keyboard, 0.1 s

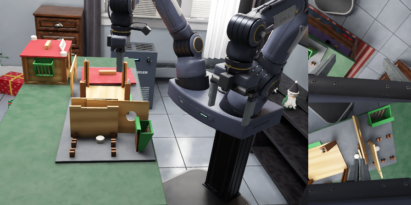R -88 400 1032, 0 100 -5, -9 -5 -99, 3. L 234 387 740, 0 100 0, 60 0 -80, 110. Base. Camera 660, 4 45 89, 100 -8 0

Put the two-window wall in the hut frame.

R> d6 f19 s2 k1 q2 z27
